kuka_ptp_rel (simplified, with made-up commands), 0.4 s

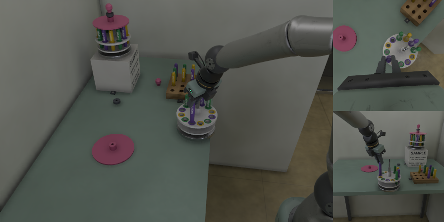R joints 24 7 -16 117 1 31 3, 422 -315 166, 31 -29 -91, -68 -73 0, 15. Torso joints 464. Base. Camera 378 486 767, 13 -77 -62, -99 -15 -2

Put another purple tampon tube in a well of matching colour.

PTP_REL {A1 0.34, A2 1.63, A3 0.20, A4 1.71, A5 0.94, A6 -3.29, A7 -0.75}
GRIP(14.1)
